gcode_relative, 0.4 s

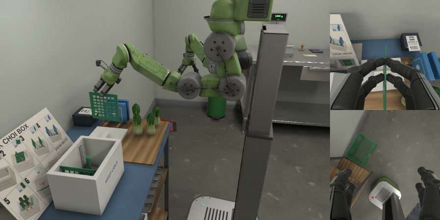R 361 -486 187, 10 -11 -99, -77 -64 -1, 126, tips 18 -74 147, 18 74 147, -18 74 147, -18 -74 147. L 628 199 299, 62 -2 -79, 2 -100 4, 0, tips 18 6 146, 18 -7 146, -18 -7 146, -18 9 146. Base. Camera -26 1199 759, 28 -86 -44, -95 -31 -1

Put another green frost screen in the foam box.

T2 G91 G1 X-30.2 Y81.1 Z26.4 A0.7 B-0.1 C-2.8 S0.0
